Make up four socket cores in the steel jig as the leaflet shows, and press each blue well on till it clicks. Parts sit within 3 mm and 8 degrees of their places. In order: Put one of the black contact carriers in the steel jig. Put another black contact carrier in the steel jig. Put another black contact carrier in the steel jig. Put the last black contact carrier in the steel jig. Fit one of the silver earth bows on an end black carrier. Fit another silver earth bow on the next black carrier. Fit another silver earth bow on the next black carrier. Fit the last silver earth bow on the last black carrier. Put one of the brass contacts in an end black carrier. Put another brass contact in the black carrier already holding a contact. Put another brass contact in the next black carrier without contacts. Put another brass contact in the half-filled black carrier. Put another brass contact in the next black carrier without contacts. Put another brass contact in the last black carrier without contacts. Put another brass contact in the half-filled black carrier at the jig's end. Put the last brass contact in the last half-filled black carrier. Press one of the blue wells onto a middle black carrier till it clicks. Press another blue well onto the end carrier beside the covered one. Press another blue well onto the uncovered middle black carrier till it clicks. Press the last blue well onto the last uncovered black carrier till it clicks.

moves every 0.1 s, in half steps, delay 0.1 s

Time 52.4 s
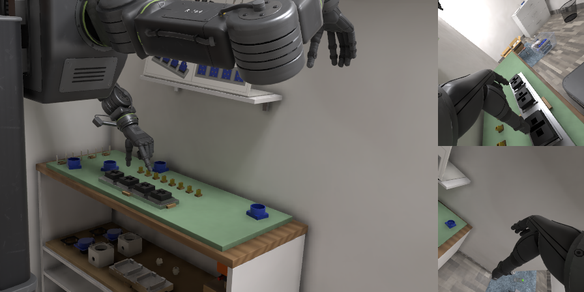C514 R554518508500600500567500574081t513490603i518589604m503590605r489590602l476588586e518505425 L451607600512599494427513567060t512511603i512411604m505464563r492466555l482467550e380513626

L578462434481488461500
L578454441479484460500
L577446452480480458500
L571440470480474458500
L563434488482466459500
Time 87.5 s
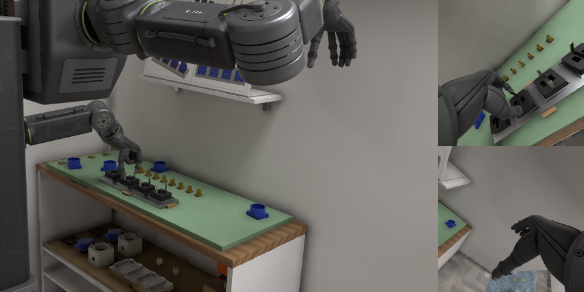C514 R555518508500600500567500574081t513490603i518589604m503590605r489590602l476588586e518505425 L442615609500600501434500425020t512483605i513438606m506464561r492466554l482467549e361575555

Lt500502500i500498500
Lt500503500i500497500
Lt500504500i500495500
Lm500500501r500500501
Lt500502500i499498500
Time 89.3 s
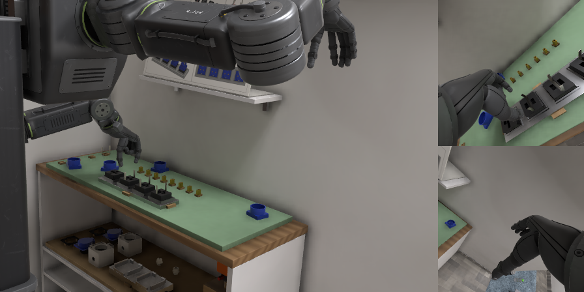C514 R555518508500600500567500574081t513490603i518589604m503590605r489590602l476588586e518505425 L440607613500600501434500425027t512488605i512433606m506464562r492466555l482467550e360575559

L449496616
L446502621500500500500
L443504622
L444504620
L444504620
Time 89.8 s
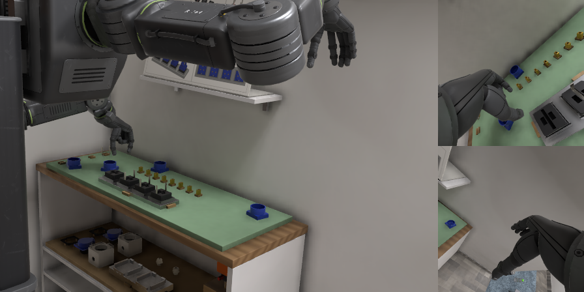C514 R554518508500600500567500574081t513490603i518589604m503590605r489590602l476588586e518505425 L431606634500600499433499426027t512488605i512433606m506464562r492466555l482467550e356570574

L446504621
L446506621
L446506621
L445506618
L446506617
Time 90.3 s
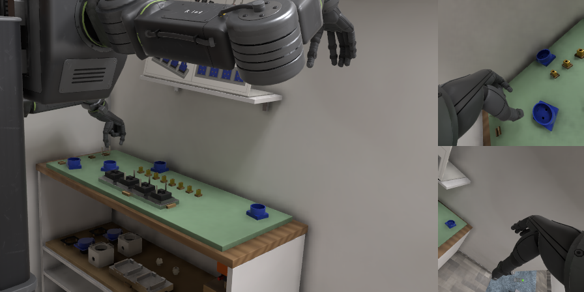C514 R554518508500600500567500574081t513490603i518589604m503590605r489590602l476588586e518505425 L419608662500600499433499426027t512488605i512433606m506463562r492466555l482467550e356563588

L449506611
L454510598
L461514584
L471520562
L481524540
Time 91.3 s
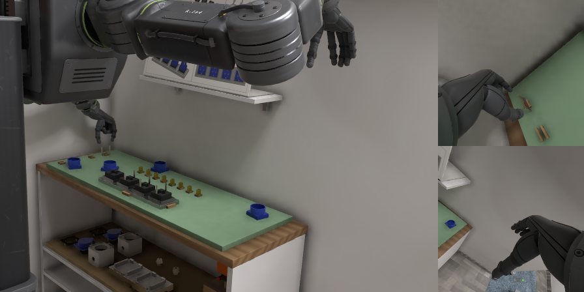C514 R554518508500600500567500574081t513490603i518589604m503590605r489590602l476588586e518505425 L406614691500600500433500426027t512488605i512433606m506463562r492466555l482467550e369553606

L499500497
hold
hold
L501510498500498500500
L501522498500496500500
L501530498
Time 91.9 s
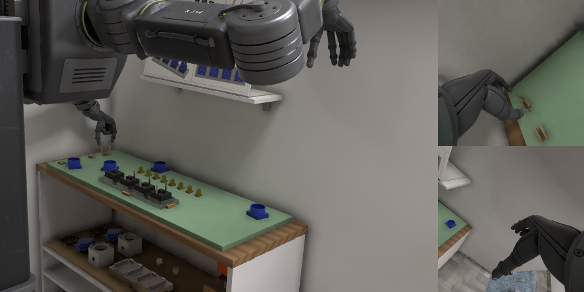C514 R554518508500600500567500574081t513490603i518589604m503590605r489590602l476588586e518505425 L406615691500600500433500426027t512488605i512433606m506464562r492466555l482467550e370553606

L499528497t500497500i500504500
L498520499t500495500i500506500
L499514497t501499499i501503499
Lt500493499i501508499m500500499r500500499l500500499
Lt500498500i500501500m500500501r500501500l499500500
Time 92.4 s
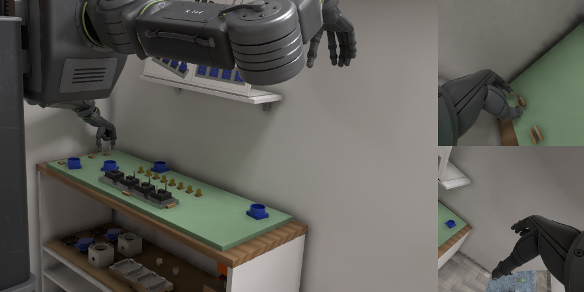C514 R554518508500600500567500574081t513490603i518589604m503590605r489590602l476588586e518505425 L407620691500600500434500425021t513485605i513438605m506463562r492466555l482467550e373554606

Lt500499500i500501500
Lt501496499i501505499m500500499r500500499l500500499
Lt501497499i501505499m500500497r500500498l501500498
Lt500495499i500506499
L498496499m500500497r500500498l501500498
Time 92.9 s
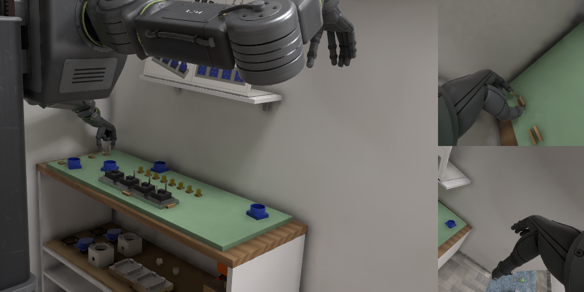C514 R554518508500600500567500574081t513490603i518589604m503590605r489590602l476588586e518505425 L407621691500600500434500425019t513483604i513440605m506464560r492466554l482467549e373554606

L497492498r500500498
L497484498m500500498l500499498
L498478499m500500498r500499498
L500468493
L503460483501500498500
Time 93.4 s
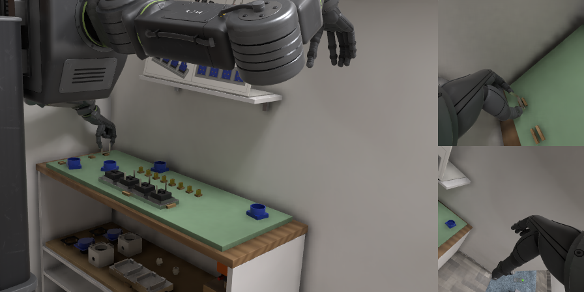C514 R554518508500600500567500574081t513490603i518589604m503590605r489590602l476588586e518505425 L407618691500600500434500425019t513483604i512440605m506463557r492466551l482466546e372554606

L510454459
L519456428502502497500
L530462397503502495500e428534428
L536470375e433536417
L540478364503500495500
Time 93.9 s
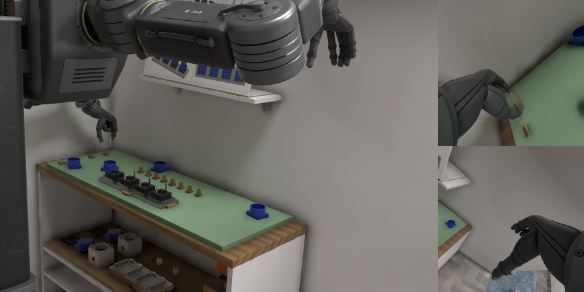C514 R554518508500600500567500574081t513490603i518589604m503590605r489590602l476588586e518505425 L410610679501600502434502425019t512483604i512440605m506463557r492465550l482466546e360557598

L540484359
L542488360502502497500
L542490360502502497500
L541492362
L541492362500500496500
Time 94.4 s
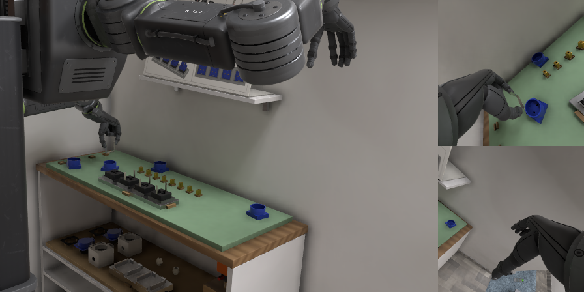C514 R554518508500600500567500574081t513490603i518589604m503590605r489590602l476588586e518505425 L419606650503600505433506426019t513483604i512440605m506463557r492465550l482466546e350565579

L536494371501500494500
L534498383
L526506404502502497500
L521516429502502497500
L513522454
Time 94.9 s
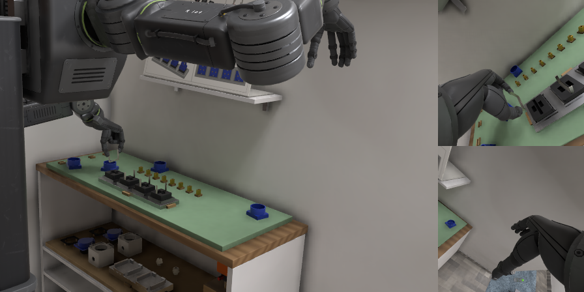C514 R554518508500600500567500574081t513490603i518589604m503590605r489590602l476588586e518505425 L426605627506600507433509426019t513483604i512440605m506463557r492465550l482466546e349570561

L506520478
L501516491
L497512498
hold
hold
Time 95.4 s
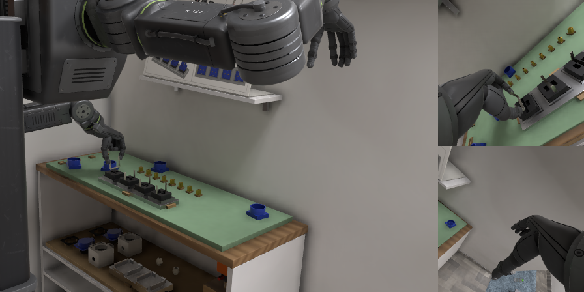C514 R554518508500600500567500574081t513490603i518589604m503590605r489590602l476588586e518505425 L428610621507600507433510426019t512483604i512440605m506463557r492465550l482466546e350571556

L498500499
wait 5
L497506501499498502500
L497510501497496501500
L497514501
L497514501497498501500
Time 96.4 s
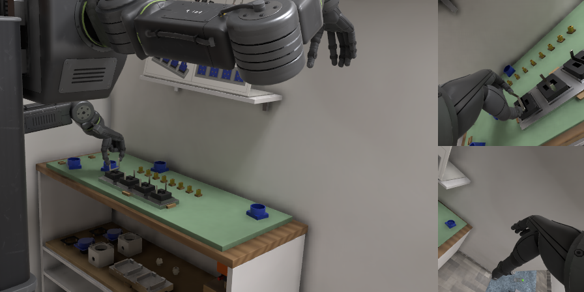C514 R554518508500600500567500574081t513490603i518589604m503590605r489590602l476588586e518505425 L428611621506600506434509426019t512483604i512440605m506463557r492465550l482466546e350571555

L497510501
L498506499495500504500
L499506502491500508500
L502508504486500513500
hold
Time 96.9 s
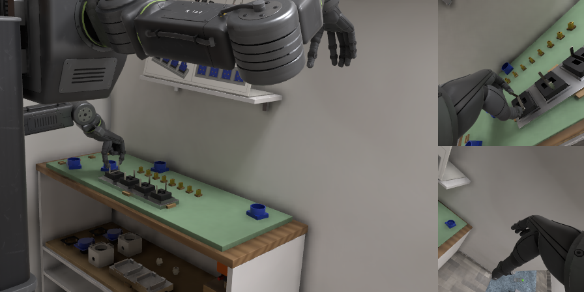C514 R554518508500600500567500574081t513490603i518589604m503590605r489590602l476588586e518505425 L428613621505600504434506425019t512483604i512440605m506463557r492465550l482466546e352571556

L501502503494500506500
hold
hold
hold
L496506500
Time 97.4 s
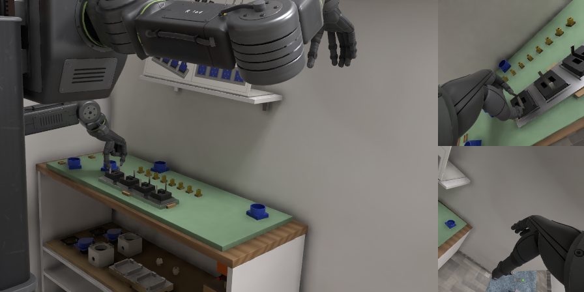C514 R555518508500600500567500574081t513490603i518589604m503590605r489590602l476588586e518505425 L429614622500600499434499425019t513483604i512440605m506463557r492465550l482466546e354572559

L497510501t500496500i501503500
L498510499t500499500i500501500
L498504499t500501500i500499500
Lt500502500i500499500
Lt500502500i500498500
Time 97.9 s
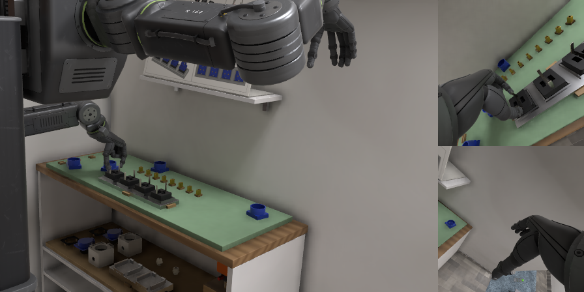C514 R555518508500600500567500574081t513490603i518589604m503590605r489590602l476588586e518505425 L429615622500600499434499425020t512484604i512439605m506463557r492465550l482466546e354572559

Lt500503500i500498500
Lt500503500i500496500m500500501r500500501
Lt500502500i500496500m500500503r500500502l500500501
Lm500500504r500501504l500501502
Lm500500504l500501502
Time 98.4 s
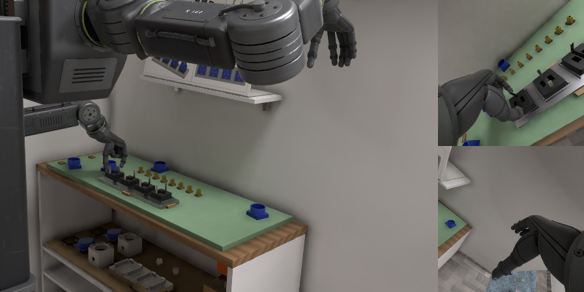C514 R554518508500600500567500574081t513490603i518589604m503590605r489590602l476588586e518505425 L428615621500600499434499425025t512488604i512435605m506464558r492466551l482466546e354572559

Ll500501502
Lr500500502
L497496501m500500501l500500501
L497492501l500500501
L497486501
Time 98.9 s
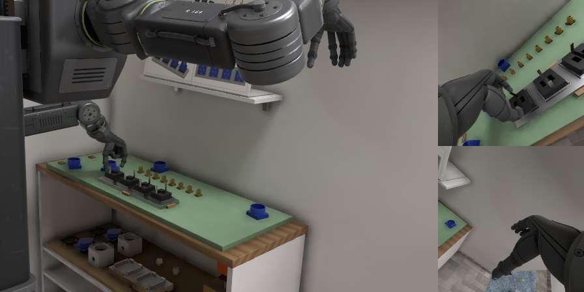C514 R555518508500600500567500574081t513490603i518589604m503590605r489590602l476588586e518505425 L428615622500600499434499425026t512488604i512434605m506464562r492466555l482467549e354572559

L498478499
L500472500t500497500i500503500
L505470512t500491500i500509500
L514474527t500497500i500502500
L528486551t501494499i501505499m500500498r500500498l501500499
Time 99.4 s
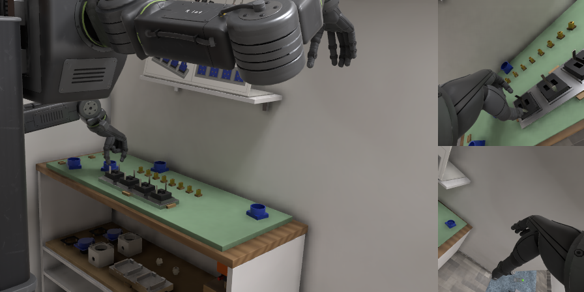C514 R554518508500600500567500574081t513490603i518589604m503590605r489590602l476588586e518505425 L429610622500600499434499425019t512483604i512439605m506464562r492466556l482467549e354572561

L541498573t500498500i500504500m499500500r499500500l500500501
L548510588t500497500
L552516593503498499500t500497500i500503500m500500501r500500501l500500501
L547518585t500497500i500503500
L539520572t500497500i500505499r500500499l501500499
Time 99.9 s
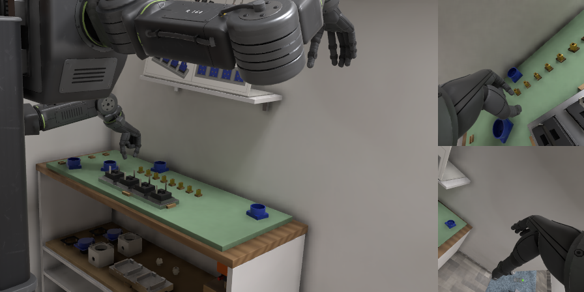C514 R555518508500600500567500574081t513490603i518589604m503590605r489590602l476588586e518505425 L438611639499600499434498425013t513479604i513443605m505464562r492466556l482467550e364573573

L528524551t500500501i500501500r500500499l501500500
L519526534t500499500i500502500
L510522519t501496499i501504499m500500498r500500498l500500499
L502516508t500499500i500499500m500500501r500500501l500500501
Lr500500501
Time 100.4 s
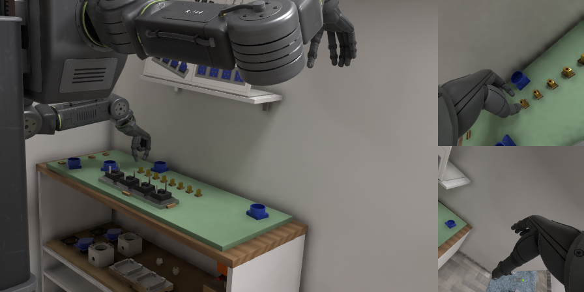C514 R554518508500600500567500574081t513490603i518589604m503590605r489590602l476588586e518505425 L444616648499600499435499424007t513476604i513447605m506464561r492466554l482467549e373572580

Ll500500501
hold
hold
L498512499
L497522498501500498500
L498530496
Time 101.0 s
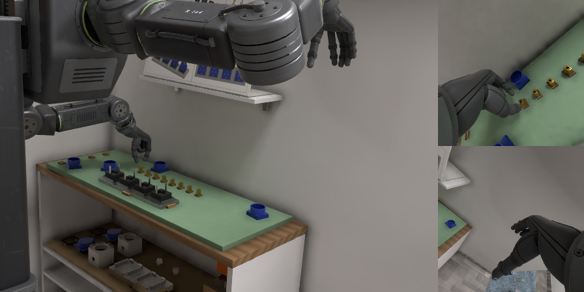C514 R554518508500600500567500574081t513490603i518589604m503590605r489590602l476588586e518505425 L444617648500600500435500424010t513477605i513444605m506464563r492466556l482467550e373572580

L498528499t500496500i500502500
L498520499t500494500i500504500
L498512499t500495500
L498506499i500504500
Lt500495499i500504499m500500499r500500499l500500499
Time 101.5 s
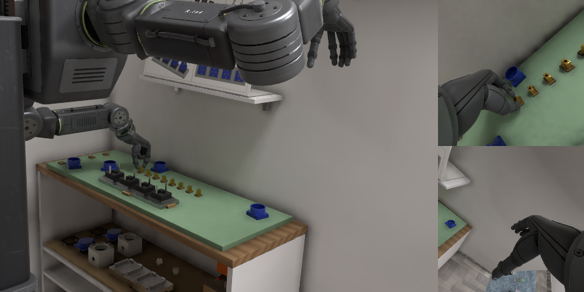C514 R554518508500600500567500574081t513490603i518589604m503590605r489590602l476588586e518505425 L444622648500600500435500424004t513473605i513447605m506464563r492466556l482467550e374573579

Lm500500497r500500498l500500498
Lt500495498i500504499r500500497
Lm500500497l501500498
Lt500496499m500500497r500500498
L498496499r500499498l500499498
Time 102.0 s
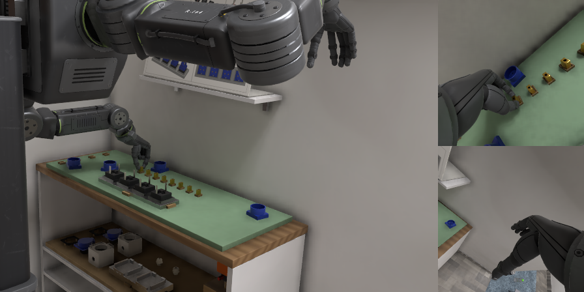C514 R554518508500600500567500574081t513490603i518589604m503590605r489590602l476588586e518505425 L444623648500600500435500424001t513470604i513449605m506464560r492466553l482467548e374573579

L498490499
L498482499
L497474501
L493468496
L488462488
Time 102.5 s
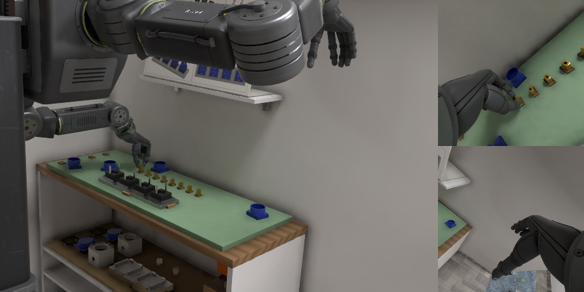C514 R554518508500600500567500574081t513490603i518589604m503590605r489590602l476588586e518505425 L444620648500600500435500424001t513471604i513449605m506463558r492466551l482466546e374573579

L478456471e475504479
L464452451500498500500t501497499e458504464
L450454431i501503499e442504448
L439458418
L436466414500500500500t500496499
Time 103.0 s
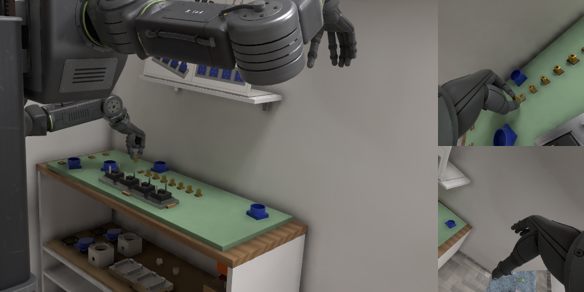C514 R555518508500600500567500574081t513490603i518589604m503590605r489590602l476588586e518505425 L439611641501600501435501424002t513471604i513449605m506463558r492466551l482466546e367573574

L439476418i500503499
L450492431500500500500
L460510449
L475520467
L485524482500500500500
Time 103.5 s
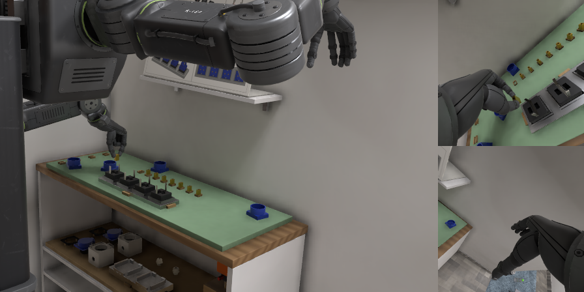C514 R554518508500600500567500574081t513490603i518589604m503590605r489590602l476588586e518505425 L428607625501600501436501424001t513470604i513449605m506464558r492466551l482466546e354572561

L492522493
L497516498
L498512499
L498508499
hold
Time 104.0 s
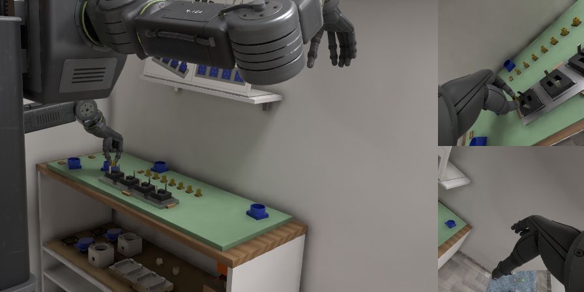C514 R555518508500600500567500574081t513490603i518589604m503590605r489590602l476588586e518505425 L426611623501600501436501424001t513470604i513449605m506464558r492466551l482466546e352572558

L497502501
hold
hold
L498506499
L498512499
L498516499
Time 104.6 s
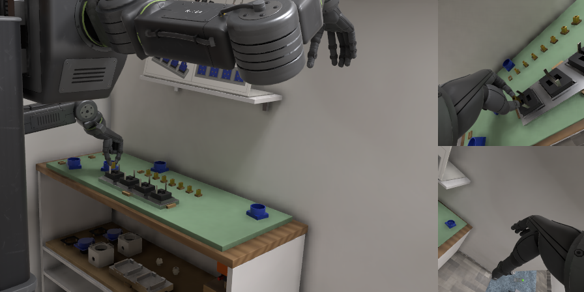C514 R554518508500600500567500574081t513490603i518589604m503590605r489590602l476588586e518505425 L426612623501600501436501424001t513470604i513449605m506464558r492466551l482466546e353572558

L496516500
L497516501
L498516499500498500500
L498512499
hold
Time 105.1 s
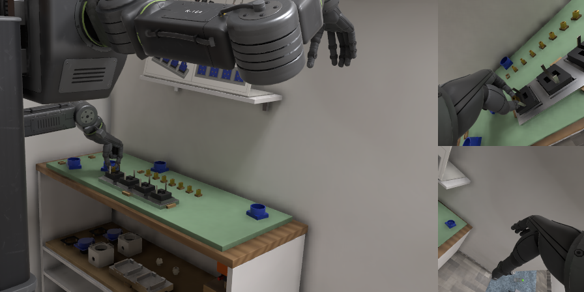C514 R554518508500600500567500574081t513490603i518589604m503590605r489590602l476588586e518505425 L426616623500600501436501423001t513470604i513449605m506464558r492466551l482466546e353572558

hold
hold
Lt500497499
Lt500499500i500501500
Lt500501500i500499500
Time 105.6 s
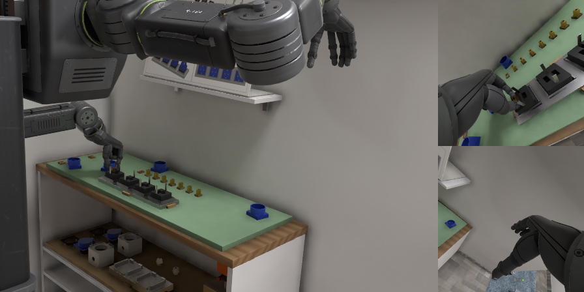C514 R554518508500600500567500574081t513490603i518589604m503590605r489590602l476588586e518505425 L426617623500600501436501423002t513471604i513449605m506464558r492466551l482466546e353572557

Lt500501500i500498500
Lt500502500i500498500
Lt500503500i500497500
Lt500504500
Lt500504500m500500502r500500502l500500501
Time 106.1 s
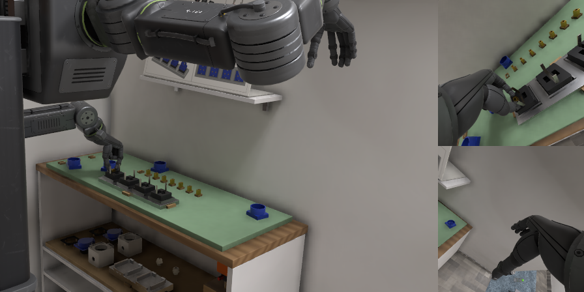C514 R554518508500600500567500574081t513490603i518589604m503590605r489590602l476588586e518505425 L426617623500600501436501423006t513473605i513446605m506464558r492466551l482466546e353572557

Lm500501503
hold
Lm500500502r500500502l500500501
L497498501l500500501
L497494501m500499501l500500501
L498490499m500499501r500500501l500500501
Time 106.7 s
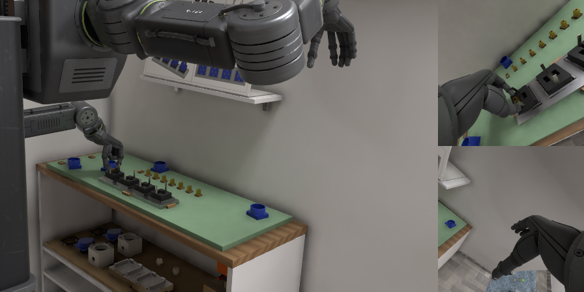C514 R554518508500600500567500574081t513490603i518589604m503590605r489590602l476588586e518505425 L426617623500600501436501423009t512477604i513445605m506464561r492466554l482466548e353572557

L498484499
L498474499l501501502
L499466502
L509464508
L522466518
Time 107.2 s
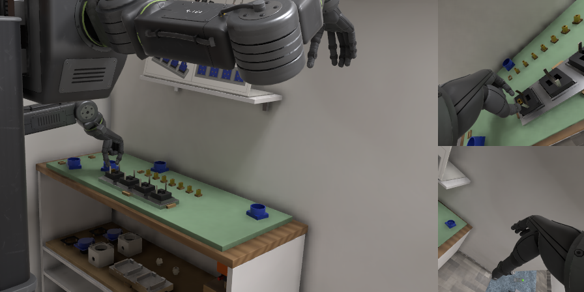C514 R554518508500600500567500574081t513490603i518589604m503590605r489590602l476588586e518505425 L427612623501600501436501423010t512477604i513445605m506463562r492466555l482467550e353572558

L547478534498502499500
L568492551
L582508562
L586516564
L578522557500500500500
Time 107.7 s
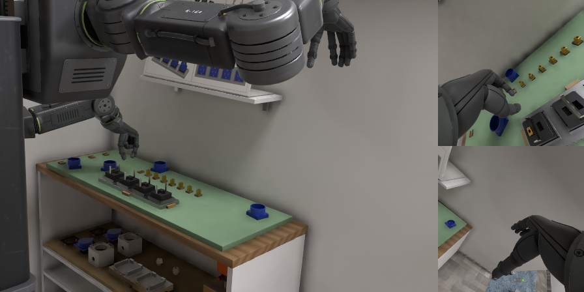C514 R554518508500600500567500574081t513490603i518589604m503590605r489590602l476588586e518505425 L439610632501600500436500424010t512477604i513445605m506463562r492466555l482467550e363574567

L564522549
L547524534500502500500
L531526523
L516522512
L506518506
